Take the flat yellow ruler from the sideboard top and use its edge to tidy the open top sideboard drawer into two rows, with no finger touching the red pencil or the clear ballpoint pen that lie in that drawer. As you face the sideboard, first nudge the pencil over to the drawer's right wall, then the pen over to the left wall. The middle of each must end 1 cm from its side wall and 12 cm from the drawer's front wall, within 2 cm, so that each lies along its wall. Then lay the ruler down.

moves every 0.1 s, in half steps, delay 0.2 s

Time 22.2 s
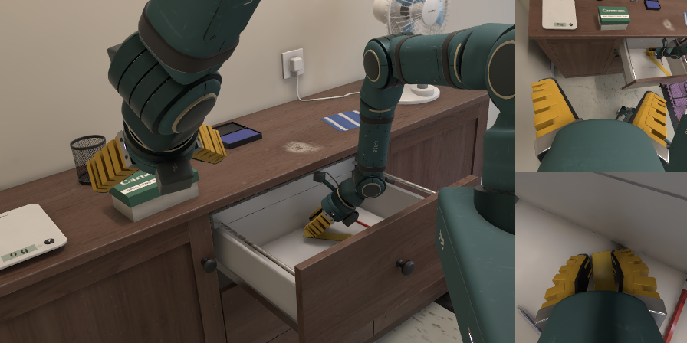C524 R522675547433571522531500595031e560562504 L469558387473567569592497538087e532469315

R497510499
R497512499
R498512501
R498510501
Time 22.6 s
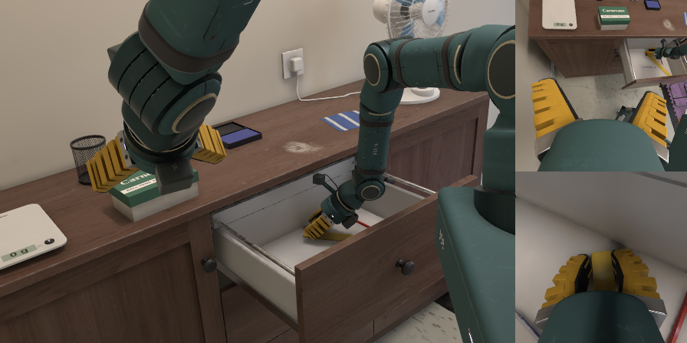C524 R521677547433571522531500595031e560565504 L469558387473567569592497538087e532469315

R500506500
hold
R500502500500500500492
hold
hold
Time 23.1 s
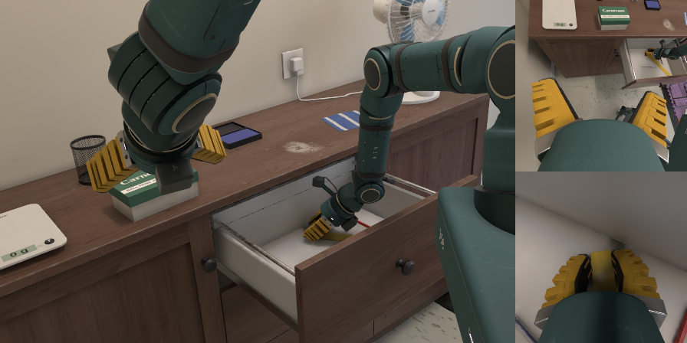C524 R521678547433571522531500595031e560566504 L469558387473567569592497538087e532469315

hold
hold
hold
hold
